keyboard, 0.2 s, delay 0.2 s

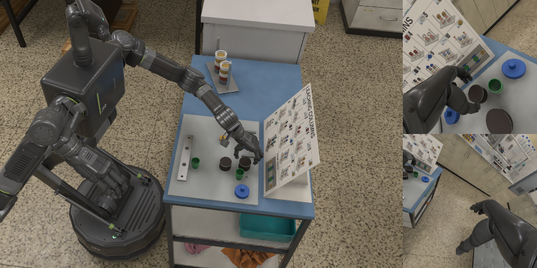R -237 857 561, 0 100 0, 95 0 -32, 96, tips 15 -12 123, 21 106 124, 4 106 125, -13 107 122, -28 104 102. L 227 1213 915, 0 100 0, -96 0 27, 61, tips 15 -9 124, 24 -84 125, 6 -84 125, -10 -40 66, -22 -39 59. Base. Camera 1283, 3 76 65, 100 -3 0

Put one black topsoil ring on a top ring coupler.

L> w1 x1
